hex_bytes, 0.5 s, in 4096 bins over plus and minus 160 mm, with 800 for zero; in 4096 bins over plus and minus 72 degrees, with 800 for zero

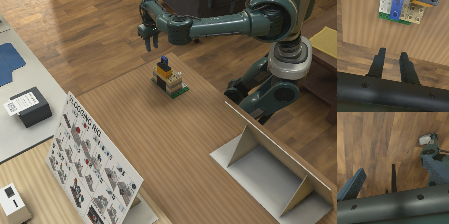R 271 1061 1733, 0 100 1, 89 0 -45, 110. L -76 1002 1318, 0 100 -1, -78 0 -62, 28. Base. Camera 1144, 0 73 68, 100 0 0

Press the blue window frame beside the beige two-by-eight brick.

800800800800800800000608843AA880B7FE7FF2DC800800800
